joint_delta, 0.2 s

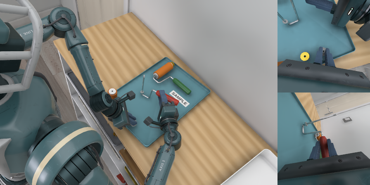R joints 4 36 -15 99 -65 31 -166, 519 -177 77, 67 74 -6, 8 0 100, 24. L joints 93 -8 -120 104 -136 57 97, 373 -150 27, 46 -35 -82, -61 -79 0, 10. Torso joints 417. Base. Camera -28 -450 908, 48 34 -81, 64 -76 6

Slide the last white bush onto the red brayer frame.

R497493503493503505488477 L510502502505508498500497 T505 B500500500
